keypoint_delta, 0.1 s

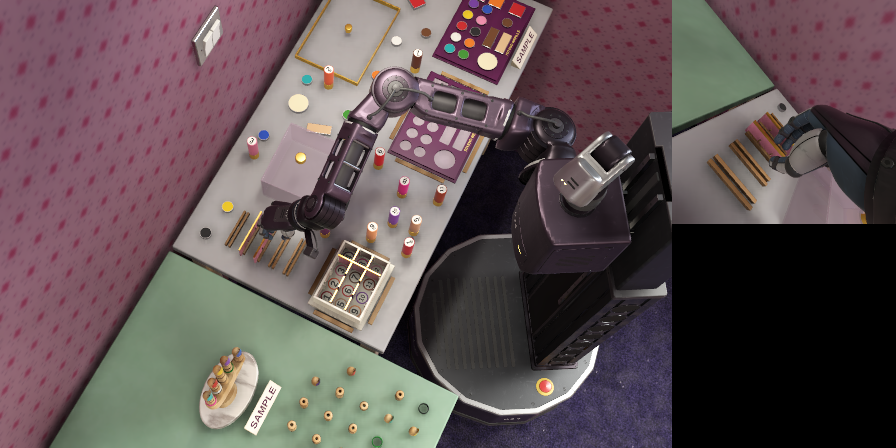R -97 1718 625, -1 100 0, -97 -1 24, 17, tips 12 25 105, 20 54 105, 5 54 105, -9 34 55, -18 33 50. Base. Camera 1801, 1 94 35, 100 -2 0

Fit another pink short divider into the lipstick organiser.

R480501507499500493503501504t500500500i500499500m500500500r500500499l501500499 B500500500
